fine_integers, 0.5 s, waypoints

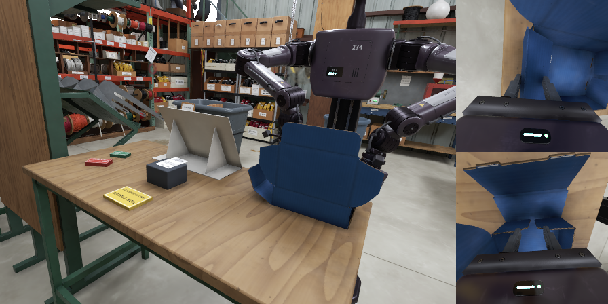R 446 -87 85, 1 0 -100, -100 -2 -1, 46. L 429 149 67, 25 -23 -94, 3 -97 25, 45. Base. Camera 1288 202 427, -81 -51 -29, -55 83 6
44621,-8661,8491,-22424,21894,-163,4647,42852,14915,6697,28730,933,3630,4462,0,0,0

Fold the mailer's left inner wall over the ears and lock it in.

44396,-8917,7395,-22469,21933,-35,5016,43580,15668,3152,30887,552,5969,0,-1,7,2
